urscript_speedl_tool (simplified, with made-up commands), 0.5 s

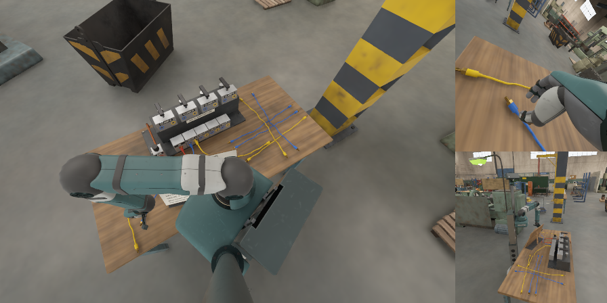R -455 934 103, 0 100 -5, -100 0 1, 32, tips 15 23 124, 21 70 125, 4 70 125. Base. Head -51 63. Camera 1811, 0 89 45, 100 0 0

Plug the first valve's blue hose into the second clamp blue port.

speedl(in_tool([0.008, -0.006, 0.029, 0.00, 0.00, -0.02]), a=5)
rq_move(171)
set_thumb([0.000, 0.000, 0.000])
set_index([0.000, 0.000, 0.000])
set_middle([0.000, 0.000, 0.000])
set_base([0.000, 0.000, 0.000])
set_head([0.00, 0.00])
